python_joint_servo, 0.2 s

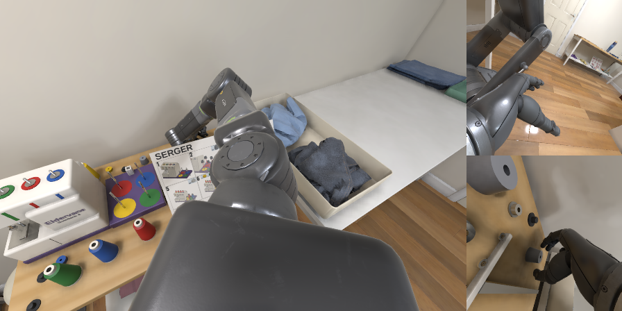R joints 66 71 -113 75 38 -75 77, 278 -690 796, -60 -40 -69, 55 -83 0, 52, tips 15 13 124, 24 80 125, 6 80 125, -10 41 66, -21 39 60. L joints 1 21 -46 31 59 -90 -104, -83 334 553, -77 44 -47, 51 86 -3, 96, tips 15 12 123, 21 -106 124, 4 -106 125, -13 -107 122, -28 -104 102. Torso joints 343. Base. Head -77 49. Camera 12 -78 1432, 14 -64 -75, -98 -22 1
right.servo_j([1.147, 1.238, -1.978, 1.316, 0.656, -1.301, 1.347])
right.gripper.move(0.052)
right.move_thumb(0.015, 0.013, 0.124)
right.move_index(0.024, 0.080, 0.125)
right.move_middle(0.006, 0.080, 0.125)
right.move_ring(-0.010, 0.041, 0.066)
right.move_little(-0.021, 0.039, 0.060)
left.servo_j([0.017, 0.374, -0.804, 0.539, 1.038, -1.567, -1.807])
left.gripper.move(0.096)
left.move_thumb(0.015, 0.012, 0.123)
left.move_index(0.021, -0.106, 0.124)
left.move_middle(0.004, -0.106, 0.125)
left.move_ring(-0.013, -0.107, 0.122)
left.move_little(-0.028, -0.104, 0.102)
torso.move(0.343)
base.move(0.000, 0.000, 0.000)
head.move(-1.348, 0.851)

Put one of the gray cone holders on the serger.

right.servo_j([1.195, 1.295, -1.955, 1.386, 0.644, -1.350, 1.302])
right.gripper.move(0.051)
right.move_middle(0.006, 0.080, 0.126)
head.move(-1.346, 0.849)
